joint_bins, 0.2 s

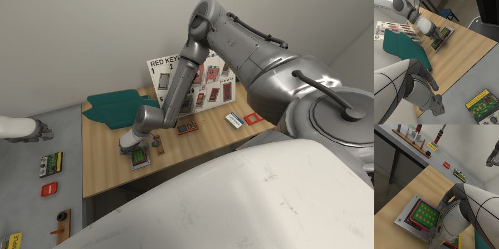R joints 84 30 -125 117 1 -25 85, 411 65 824, 0 0 -100, 16 99 0, 26, tips 15 20 122, 17 76 124, 7 48 70, -11 45 62. L joints 61 83 -71 119 99 -51 -61, 562 339 957, 29 18 -94, 16 96 24, 2, tips 17 -37 122, 19 -64 124, 7 -47 81, -11 -43 71. Torso joints 761. Base. Head -29 60. Camera 114 -30 1443, 43 -24 -87, -48 -87 0

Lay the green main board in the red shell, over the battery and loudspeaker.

128 128 128 128 128 128 128 62 128 124 128 128 131 129 128 128 128 128 128 128 128 128 128 128 128 128 128 6 128 128 128 128 128 128 128 128 128 128 128 128 128 128 128 128 128 128
